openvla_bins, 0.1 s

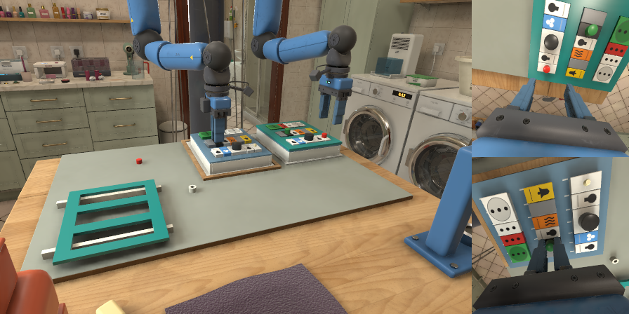R -53 -60 872, -2 91 41, 35 39 -85, 17. L 291 -123 920, -2 91 41, -35 -39 85, 58. Base. Camera 386, 2 -91 -41

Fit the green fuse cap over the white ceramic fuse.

128 128 128 128 128 128 92 128 128 128 128 128 128 157 128 128 128
